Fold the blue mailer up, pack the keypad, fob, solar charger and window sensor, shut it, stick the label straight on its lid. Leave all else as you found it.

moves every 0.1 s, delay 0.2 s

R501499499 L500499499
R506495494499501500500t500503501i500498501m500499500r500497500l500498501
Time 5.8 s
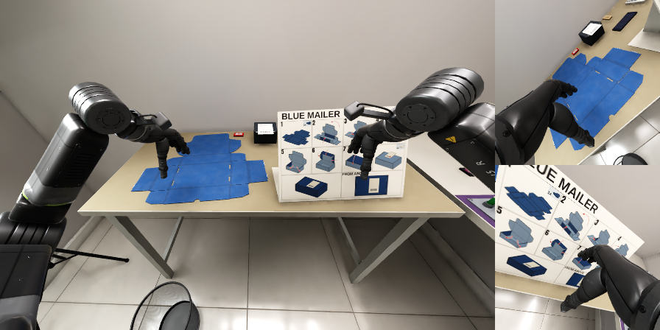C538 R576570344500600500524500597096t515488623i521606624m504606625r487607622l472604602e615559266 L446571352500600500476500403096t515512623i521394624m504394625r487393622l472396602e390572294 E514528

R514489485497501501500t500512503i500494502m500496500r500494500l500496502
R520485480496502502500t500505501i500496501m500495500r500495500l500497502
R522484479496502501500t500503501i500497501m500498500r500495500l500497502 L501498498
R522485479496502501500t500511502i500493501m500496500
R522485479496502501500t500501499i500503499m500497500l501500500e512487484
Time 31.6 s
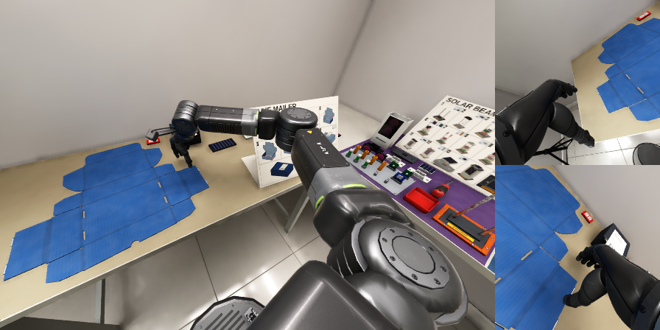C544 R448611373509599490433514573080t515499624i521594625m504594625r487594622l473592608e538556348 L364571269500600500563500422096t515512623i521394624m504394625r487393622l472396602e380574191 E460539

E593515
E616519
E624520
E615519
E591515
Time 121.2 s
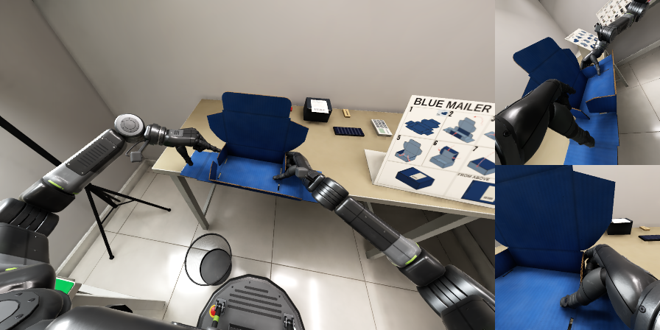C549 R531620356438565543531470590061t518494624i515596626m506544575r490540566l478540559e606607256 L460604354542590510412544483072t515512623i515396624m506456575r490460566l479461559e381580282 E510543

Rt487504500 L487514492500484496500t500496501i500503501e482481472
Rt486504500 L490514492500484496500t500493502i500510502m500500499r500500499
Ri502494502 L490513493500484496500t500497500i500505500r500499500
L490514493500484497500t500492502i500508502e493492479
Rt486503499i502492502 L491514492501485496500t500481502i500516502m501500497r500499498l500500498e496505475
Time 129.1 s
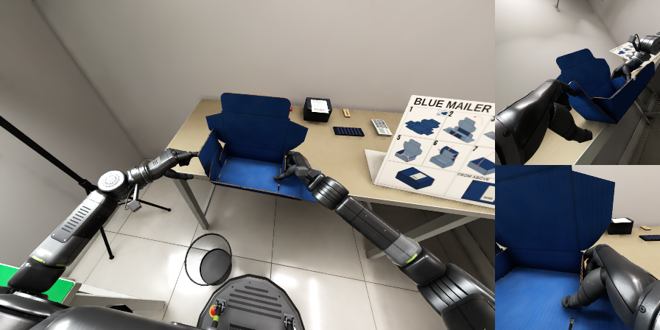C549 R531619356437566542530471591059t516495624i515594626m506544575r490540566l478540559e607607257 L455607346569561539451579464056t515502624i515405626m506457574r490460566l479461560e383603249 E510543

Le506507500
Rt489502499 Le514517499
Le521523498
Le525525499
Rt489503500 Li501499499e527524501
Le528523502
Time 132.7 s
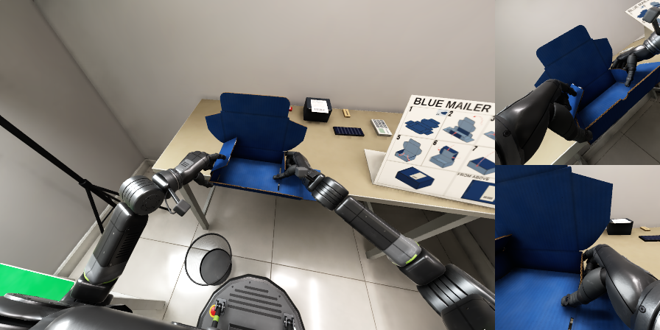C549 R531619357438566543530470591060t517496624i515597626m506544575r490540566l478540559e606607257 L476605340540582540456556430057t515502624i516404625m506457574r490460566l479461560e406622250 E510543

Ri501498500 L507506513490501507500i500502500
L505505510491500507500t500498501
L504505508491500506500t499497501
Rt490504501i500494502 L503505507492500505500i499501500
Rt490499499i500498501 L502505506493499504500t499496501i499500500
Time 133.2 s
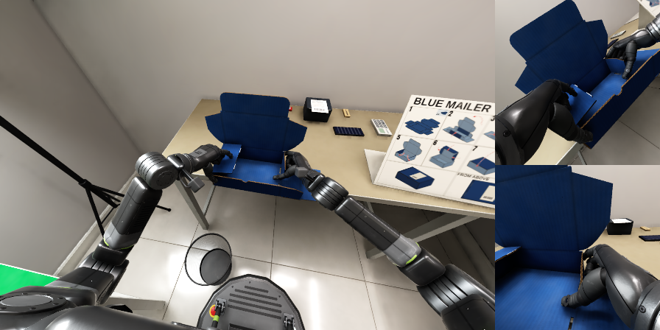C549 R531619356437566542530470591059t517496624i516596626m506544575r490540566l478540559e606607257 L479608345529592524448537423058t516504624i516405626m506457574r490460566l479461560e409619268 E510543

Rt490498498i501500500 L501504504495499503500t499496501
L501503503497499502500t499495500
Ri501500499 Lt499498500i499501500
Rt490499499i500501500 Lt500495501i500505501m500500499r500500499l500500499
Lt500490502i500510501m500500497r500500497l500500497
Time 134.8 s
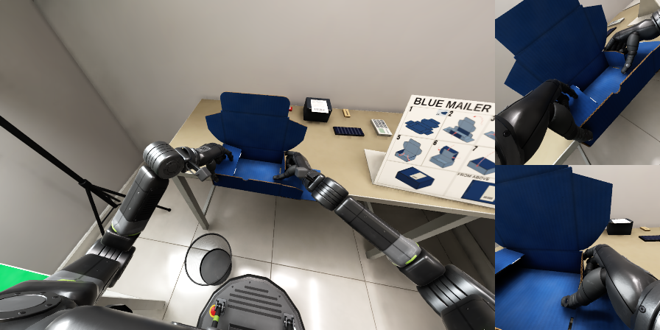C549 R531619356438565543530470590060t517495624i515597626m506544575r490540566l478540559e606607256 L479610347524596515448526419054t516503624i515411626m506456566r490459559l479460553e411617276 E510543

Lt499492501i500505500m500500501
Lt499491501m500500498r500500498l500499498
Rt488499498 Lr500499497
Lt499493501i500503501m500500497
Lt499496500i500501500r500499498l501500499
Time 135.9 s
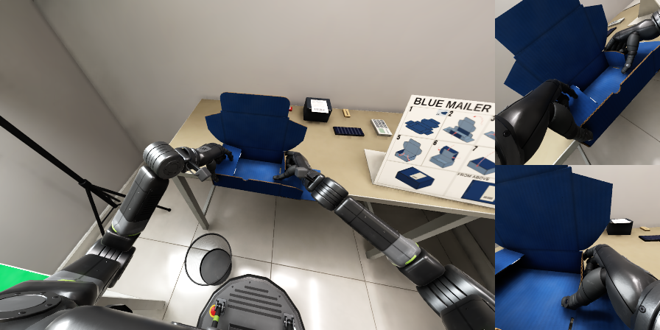C549 R531619356438565543531470590060t517495624i515597626m506544575r490540566l478540559e606607256 L479610347524596516448526419054t516503625i515411626m506456566r490458559l479459553e411617276 E510543

Ri500498501 Lt500492501i500505500m501500500r500499500l501500500
Lt500491501m500500497r500499498l500499498
Rt487499499 L499500502500497498500t500490501i500506501m500500497
L496499502501493495500t499493501i500503501m500500497r500499497l500499498
L495498502502489493500t500495500i499500500m500499499r500500499
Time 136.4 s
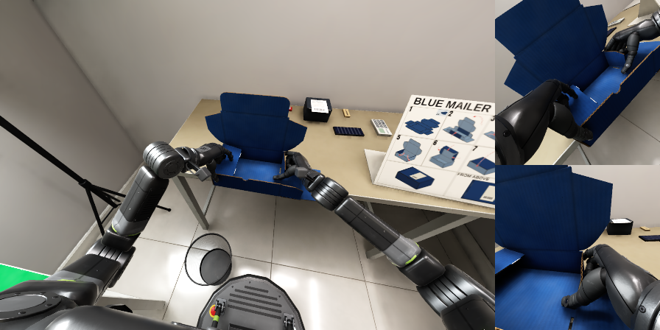C549 R531619356437565543531470590060t517496624i515598626m506544575r490540566l478540559e606607256 L479610347524596515448526419053t516502625i515412626m506456566r490458558l478459553e411617276 E510543

Rt487499498i501498500 L495498502503488493500i500500499l501500500
L495499502502489494500t500490501i500505500
Ri501499500 L496500502500492496500i500504500
L498502502498495498500t500491501m500500499r500499499l500500499
L499504503496497500500t499494500i499501499m500501500
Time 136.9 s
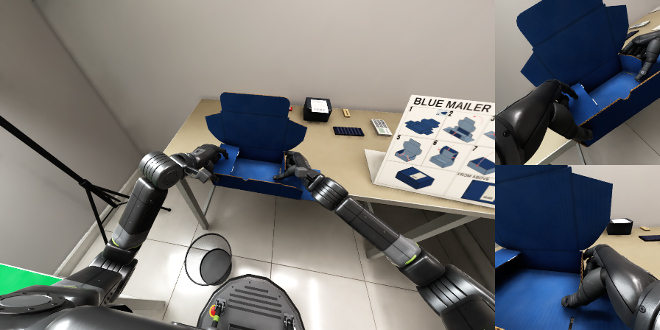C549 R531619356437565543531470590059t516496624i515596626m506544575r490540566l478540559e606607256 L477609347531592523467533412051t516501625i516414626m506455564r490458557l479459552e413621269 E510543

L499506504494498502500t499496500i499499500m500501501r500500501l500500501
Rt487498498 L499507504494499502500t500497500i499498500m500501503r500501503l501501502
Ri501498501 L499507504495499502500t500498500m500500504r500502504l501501503
L499507503t500499500i499498499m500500504r500501503l501501503
Li499498499m500500504r500501503l500501503
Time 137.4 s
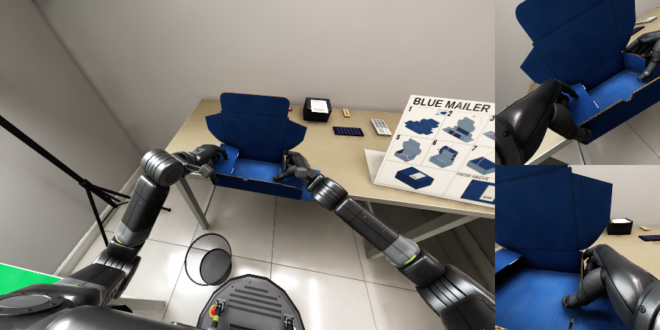C549 R530619357437565543531470590059t516496624i516597626m506544575r490540566l478540559e606608257 L477610348530594518470527409051t515500625i517413626m506456566r490458559l479459553e414621271 E510543

hold
Ri500497500 Lt499499500i498498500m500500502r500501502l500500502
Rt486499498 Lm500500502r500500502
Lt500499500
Ll500500501
Lt500499500m500500501
Lr500500501
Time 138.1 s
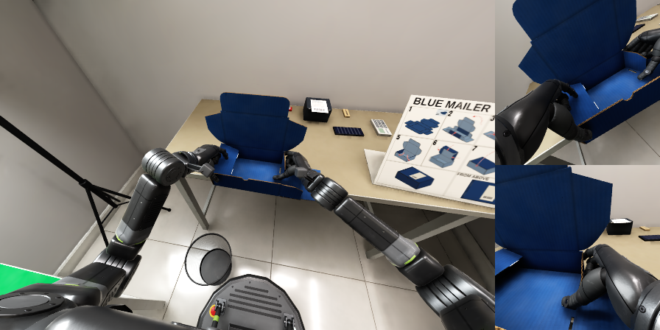C549 R530619356437565543531470590059t516496623i515596626m506544575r490540566l478540559e606608257 L477611348529594518470526408053t515501624i517410626m506456572r490459564l478460558e415621272 E510543

Ri500498501
Ri501497501
hold
Ri501496501
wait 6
Rt486499499
Ri501497501
hold
Rt486499498
Ri501497501 Lt500499500
Ri501498500
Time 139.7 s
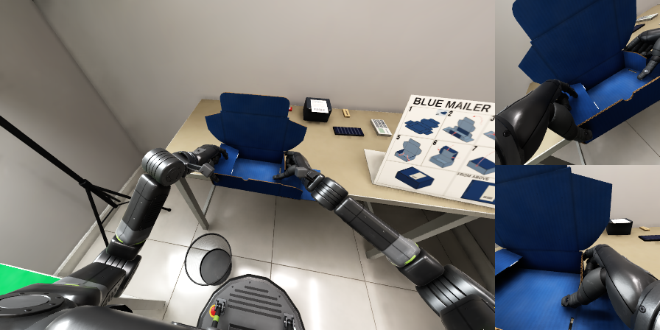C549 R530619357437565543531470590060t516496624i516597626m506544575r490540566l478540559e606608257 L477611348529594518470526408053t515501624i517410626m506456573r490459565l478460558e415621272 E510543

Rt485499498
Ri501498500
R499504502500498498500
R499499503499497499500
R501496504499497501500
R502496504499497504500t490499498
R505497503499497506500t494499498
R507499501499497507500t499504502i500494502
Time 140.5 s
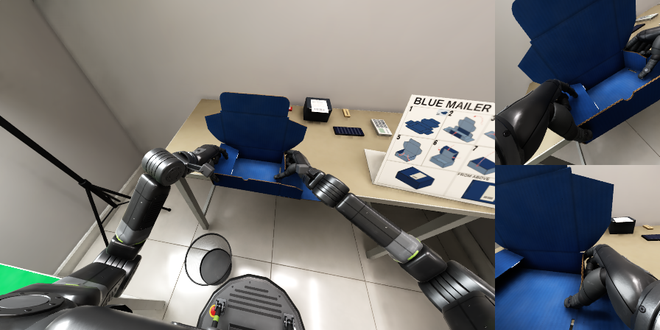C549 R530618357435565540529473592059t509496624i516595626m506544575r490540566l478540559e607605258 L477611348529594518470526408054t516501624i517409625m506456573r490459565l478460558e415621271 E510543

R511499499499498507500t506498501i499504499
R516499498499498507500t510493501i499510498
R524498495t509492499i499512497e520484489
R530496493t506494499i500508498e524480487
R529494492501499499500e523478487
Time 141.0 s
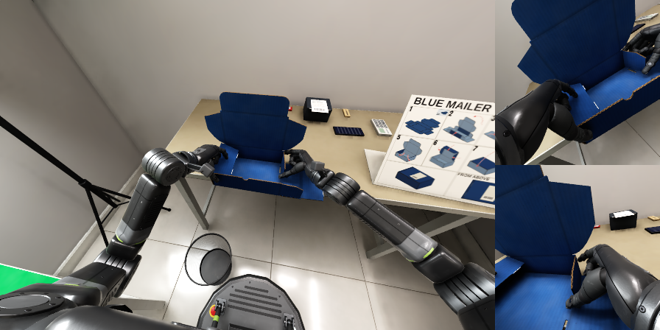C549 R535617357426557535528479594062t509494624i516598626m506544575r490540566l478540559e612602256 L477611348529594517470526408054t516501624i516409625m506456573r490459565l478460558e415621272 E510543

R523494491502497497500 L499503501
R512492490505493493500
R500492489507490490500
R494492488507488488500
R493493488508488487500
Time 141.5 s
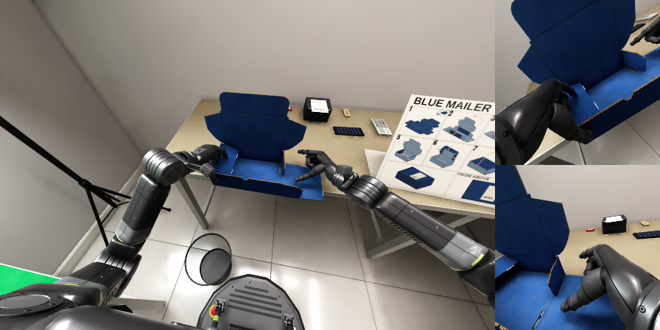C549 R548614352426559534522474594072t515488623i516606624m506544575r490540566l478540559e623590250 L477611348529594517470526408054t516501624i516409625m506456573r490459565l478460558e414621272 E510543

R494493487508488488500
R493493486508488488500
R493493486508488488500
R493494486507488488500
R493494485507488488500
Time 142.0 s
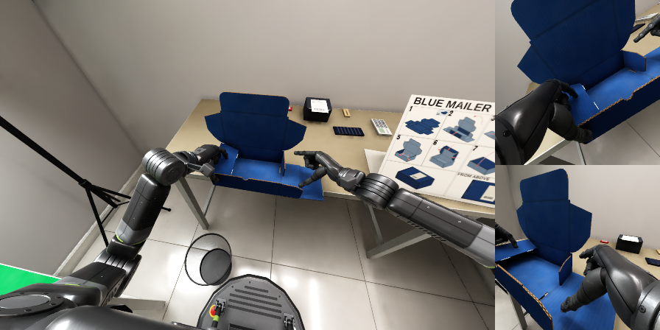C549 R545611345435570528494458591072t515488623i516606624m506544575r490540566l478540559e629578251 L477611348529594517470526408054t516501624i516409625m506456573r490459565l478460558e414621272 E510543

R493495484508489488500
R492496482509488489500
R491497481510488491500
R491498480511487495500
R490500478512486498500
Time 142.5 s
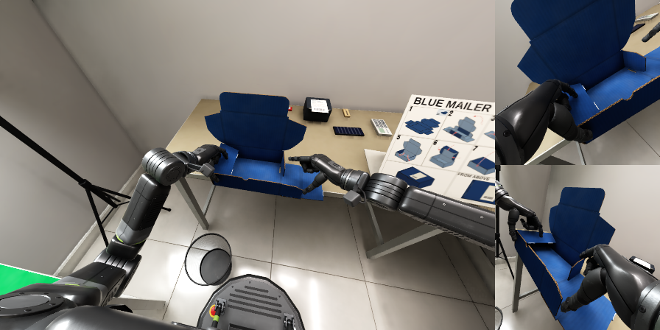C549 R542608336446580526464449579072t515488623i516606624m506544575r490540566l478540559e632566252 L477611348529594517470526408054t516501624i516409625m506456573r490459565l478460558e414621272 E510543

R491500477512486499500
R491501476512487500500
R491501475513487500500
R491502477512487500500
R486505496509490500500
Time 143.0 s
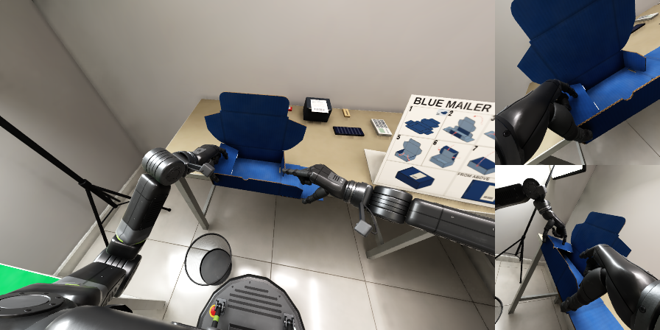C549 R537608324443576531445436554072t515488623i516606624m506544575r490540566l478540559e633563248 L477611348529594517470526408054t516501624i516409625m506456573r490459565l478460558e414621272 E510543

R481508520504495500500
R487506536
R499501543
R501498540
R494498532
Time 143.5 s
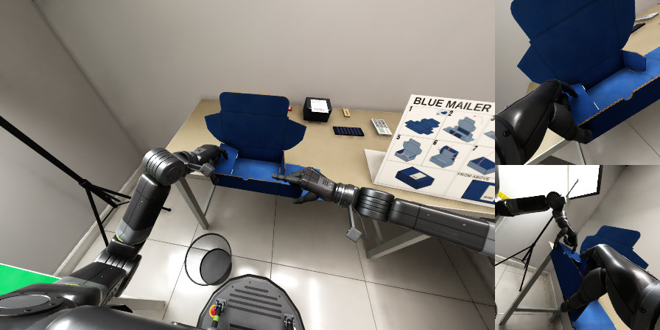C549 R530611326438572532438430537072t515488623i516606624m506544575r490540566l478540559e630566256 L477611348529594517470526408054t516501624i516409625m506456573r490459565l478460558e414621272 E510543

R485498525 Lt499500500i499500500
R480499520 Li500499500
R476499515
R472499509 Lt500498500i500504500
R471499503
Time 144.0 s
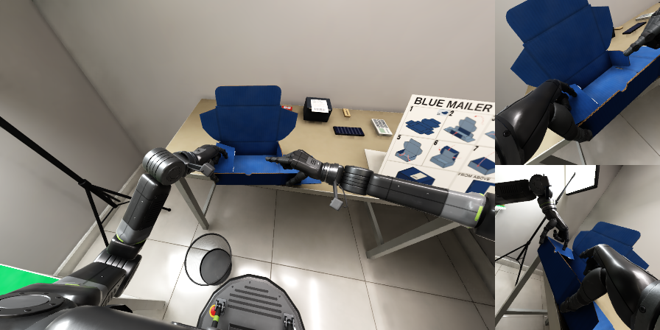C549 R527610342438572532438431537073t516487623i516606624m506544575r490540566l478540559e622565270 L476611348528594517470525408055t515501624i515406625m506456573r490459565l478460558e415621271 E510543

R472499496t499502501
R474499490501500500500 Li500504501
R477499486
R484500487t501500500
R492500491t500499500
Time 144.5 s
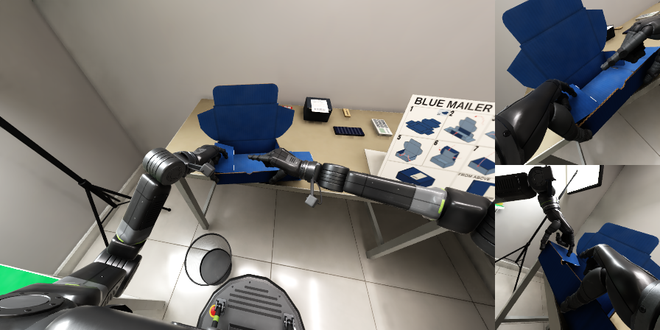C549 R512610344438572532438431537072t515488623i516606624m506544575r490540566l478540559e615572275 L476612348528594517470525408055t516501624i515406625m506456573r490459565l478460558e415621271 E510543

R511499503
R532498515
R546498512
R549499501
R535499496
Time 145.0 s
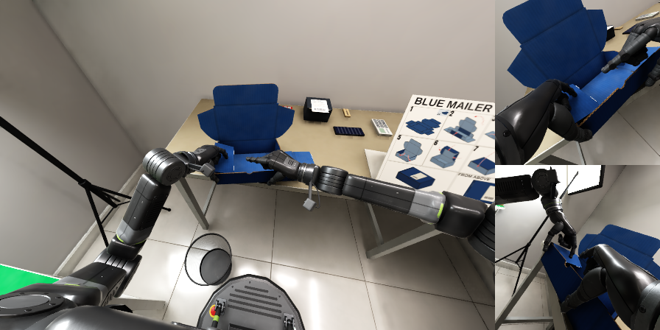C549 R513610343439572533438430537072t515487623i516606624m506544575r490540566l478540559e617571274 L477612348528594517470525408054t516500624i515406625m506456573r490459565l478460558e415621271 E510543

R514498497
R501499499
hold
R499499499500499499500
R500496496500493500500
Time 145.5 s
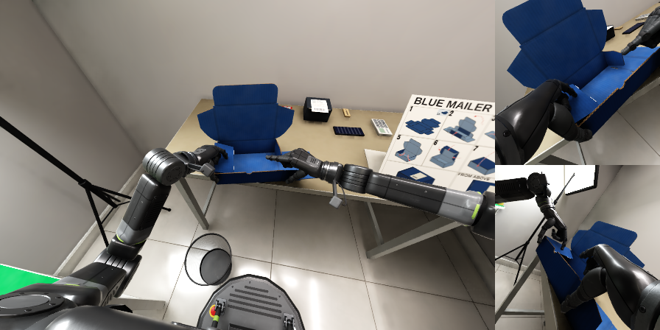C549 R527610343438572533438430537072t515487623i516606624m506544575r490540566l478540559e622565269 L476612348528594517470525408054t516500624i515407625m506456573r490459565l478460558e415621271 E510543

R501493492500486500500
R501489491500483499500
R502486492499483497500
R500475500499487492500
R498462511499492487500
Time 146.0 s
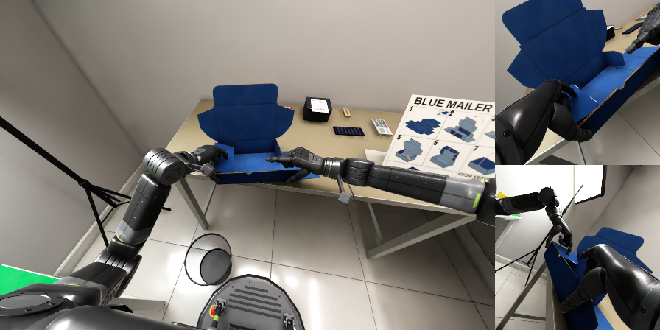C549 R527608341435572524434430528072t515488623i516606624m506544575r490540566l478540559e620557273 L476612348528594517470525408054t516500624i515407625m506456573r490459565l478460558e415621271 E510543

R491465519499495484500
R483479523500496482500
R477491525502496481500
R474496527502495481500
R474499527502495482500
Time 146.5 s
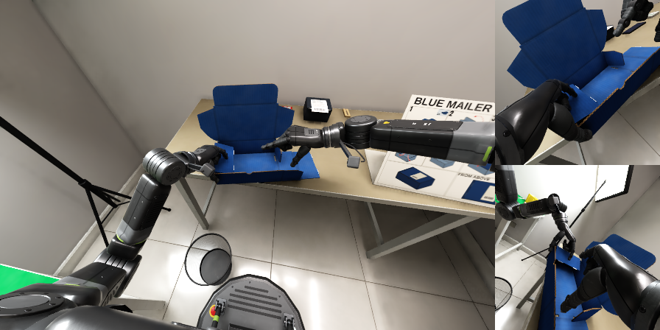C549 R525594347450586511415449515072t515488623i516606624m506544575r490540566l478540559e609534283 L476612348528594517470525408054t516500624i515407625m506456573r490459565l478460558e415621271 E510543

R475501526503496482500e449488522
R480515520503496482500e459503519
R486533512503495482500e467517517
R491543507503495484500e475525515
R494541505503496487500e480525512
